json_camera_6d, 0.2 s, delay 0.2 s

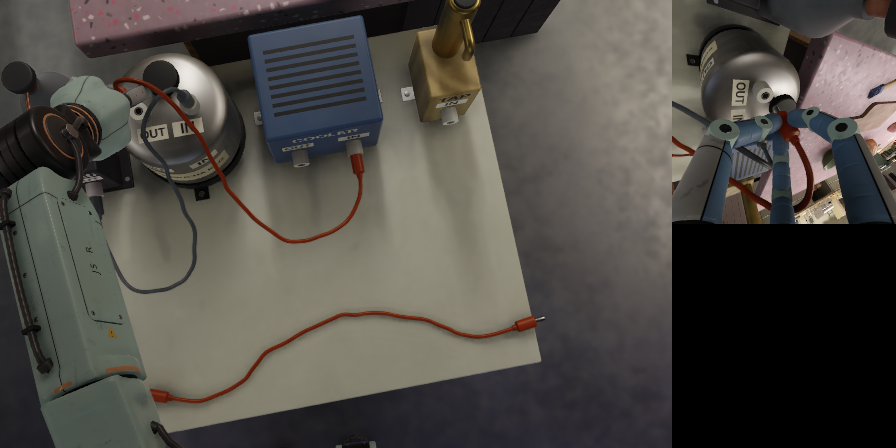R -274 -157 863, 3 -38 93, 7 -92 -38, 11, tips 0 -11 145, 14 5 146, -15 4 146. Base. Camera 1096, 0 -12 -99
{"arm": {"position": [-0.274, -0.157, 0.863], "rotation": [-0.997, -0.077, -0.001, 0.072, -0.923, -0.378], "gripper": 0.011, "thumb": [0.000, -0.011, 0.145], "index": [0.014, 0.005, 0.146], "middle": [-0.015, 0.004, 0.146]}, "base": [0.000, 0.000, 0.000]}

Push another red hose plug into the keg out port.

{"arm": {"position": [-0.274, -0.156, 0.866], "rotation": [-0.997, -0.078, -0.002, 0.072, -0.920, -0.386], "gripper": 0.000, "thumb": [0.000, -0.001, 0.139], "index": [-0.005, -0.003, 0.135], "middle": [0.003, -0.002, 0.136]}, "base": [0.000, 0.000, 0.000]}
